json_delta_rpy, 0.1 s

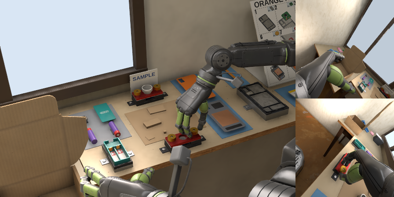R 482 -27 44, -2 -1 -100, 15 99 -1, 29, tips 16 25 124, 24 69 126, 7 69 125, -10 40 65, -21 40 59. L 275 405 290, 76 -53 -38, -60 -80 -9, 96, tips 15 12 123, 21 -106 124, 4 -106 125, -13 -107 122, -28 -104 102. Base. Camera -271 795 900, 63 -54 -56, -67 -74 -4

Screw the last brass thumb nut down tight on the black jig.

{"right": {"rotation": {"roll": 0.3, "pitch": 0.0, "yaw": 11.6}, "grip": 0.26, "thumb": {"thumb_x": -0.9, "thumb_y": 2.8, "thumb_z": -0.1}, "index": {"index_x": -1.0, "index_y": -3.6, "index_z": -0.1}, "middle": {"middle_x": 0.0, "middle_y": -2.6, "middle_z": 0.0}}, "left": {"position": {"x": 0.4, "y": -0.2, "z": 0.0}}}
